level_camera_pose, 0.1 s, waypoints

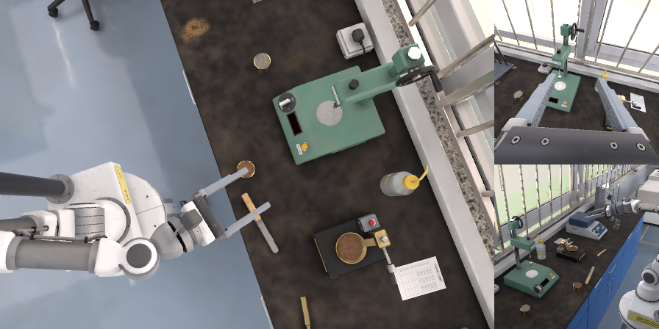R 7 722 33, 79 36 50, 54 -1 -84, 69. Camera 1232, -1 99 12, 100 1 0
R502681258579536550554499416069

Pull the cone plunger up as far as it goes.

R511684269578541547552499415065
